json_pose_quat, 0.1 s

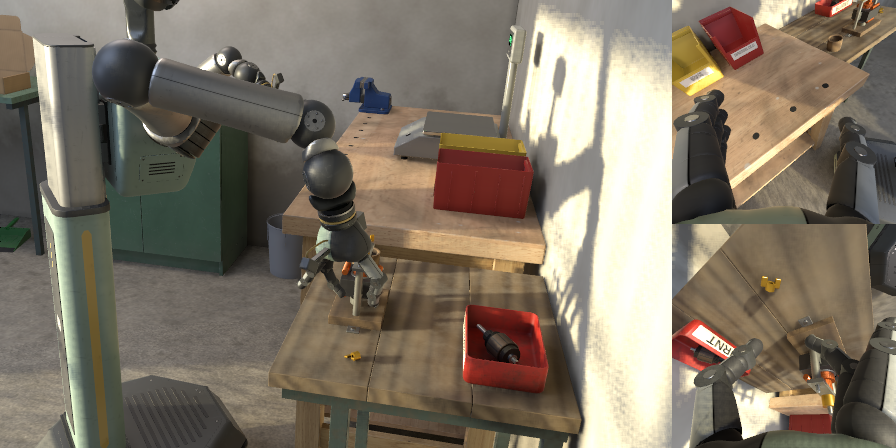R 214 -676 106, 30 1 -95, -37 92 -10, 49, tips 0 -34 145, 23 101 130, 0 32 146, -23 103 129. L 494 77 205, 29 -83 -48, -95 -19 -25, 126, tips 0 76 145, 23 -74 147, 0 -74 147, -23 -74 147. Camera -352 -1507 621, 49 79 -36, 86 -51 5
{"right": {"position": [0.214, -0.676, 0.106], "rotation": [0.151, -0.195, 0.969, -0.023], "gripper": 0.049, "thumb": [0.000, -0.034, 0.145], "index": [0.023, 0.101, 0.130], "middle": [0.000, 0.032, 0.146], "ring": [-0.023, 0.103, 0.129]}, "left": {"position": [0.494, 0.077, 0.205], "rotation": [0.233, 0.624, -0.592, 0.453], "gripper": 0.126, "thumb": [0.000, 0.076, 0.145], "index": [0.023, -0.074, 0.147], "middle": [0.000, -0.074, 0.147], "ring": [-0.023, -0.074, 0.147]}}

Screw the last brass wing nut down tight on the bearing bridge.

{"right": {"position": [0.200, -0.698, 0.085], "rotation": [0.181, -0.122, 0.976, -0.012], "thumb": [0.000, -0.035, 0.145], "index": [0.023, 0.103, 0.129]}, "left": {"rotation": [0.233, 0.625, -0.592, 0.453]}}
